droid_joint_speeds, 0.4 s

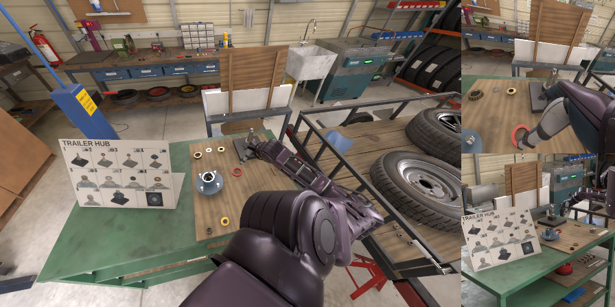R joints -45 37 49 125 33 -60 77, 295 -486 1014, 49 17 -86, 33 -95 0, 52, tips 13 -6 104, 13 80 106, 5 37 63, -9 34 56, -18 33 50. Torso joints 792. Base. Head -57 47. Camera 93 -70 1513, 37 -57 -73, -84 -55 0

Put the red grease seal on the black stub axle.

[0.05, 0.00, -0.39, -0.55, 0.11, 0.68, -0.45, 0.49, 0.000, 0.031, 0.004, 0.000, -0.022, 0.006, 0.000, 0.000, -0.004, 0.000, 0.000, -0.002, -0.001, 0.000, -0.003, 0.000, 0.000, 0.000, 0.000, 0.00, 0.00]
